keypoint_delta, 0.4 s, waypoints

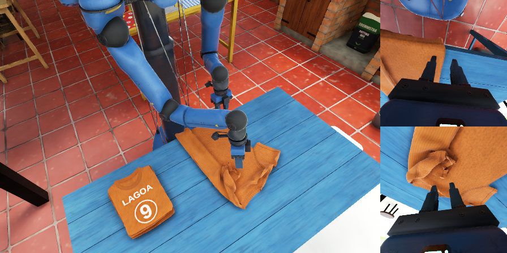R 146 800 430, 13 97 -19, 20 17 97, 30. L 105 843 749, 7 99 -12, 86 0 51, 36. Base. Camera 1676, -6 79 61, 100 7 0

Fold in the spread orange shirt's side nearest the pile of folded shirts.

R477505405471506512518498501 L500500500 B500500500
